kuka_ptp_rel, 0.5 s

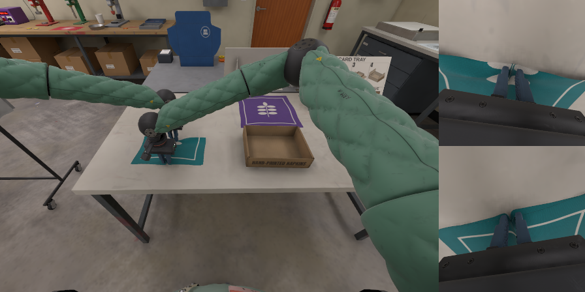R joints 96 2 -113 100 -91 67 -79, 619 233 14, 6 0 -100, 6 100 0, 14. L joints 103 42 -124 103 -84 65 54, 759 226 14, -5 1 -100, -6 -100 0, 14. Torso joints 646. Base. Head 0 45. Camera 145 4 587, 70 0 -71, 0 -100 0

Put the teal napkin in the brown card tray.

R: PTP_REL {A1 -0.03, A2 -0.08, A3 0.03, A4 -0.11, A5 0.03, A6 0.01, A7 -0.04}
R: GRIP(8.3)
L: PTP_REL {A1 0.01, A2 -0.01, A3 -0.01, A4 0.16, A5 -0.34, A6 -0.16, A7 0.21}
L: GRIP(4.8)
